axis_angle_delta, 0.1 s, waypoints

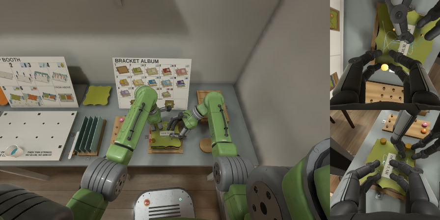R 420 -75 78, -17 69 -71, 97 25 0, 20, tips 19 -18 147, 18 18 147, -18 19 147, -18 -18 147. L 471 1 72, 1 -14 -99, -100 -9 0, 14, tips 18 15 147, 18 -14 146, -18 -16 147, -18 16 147. Base. Head -5 57. Camera 100 -7 779, 54 -5 -84, -9 -100 0

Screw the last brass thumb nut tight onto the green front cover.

right position: -0.2 0.0 -0.6; rotation: -0.48 0.88 -0.05 0.2; gripper: 2.0; thumb: 0.0 0.0 0.0; index: 0.0 0.1 0.0; middle: 0.0 0.3 0.1; ring: 0.0 -0.6 0.2
left position: -1.2 0.5 -0.1; rotation: 0.00 0.01 -1.00 40.2; gripper: 1.4; thumb: 0.0 0.0 0.0; index: 0.0 0.0 0.0; middle: 0.0 0.7 -0.2; ring: 0.0 -0.8 -0.2
base: 0.0 0.0 0.0
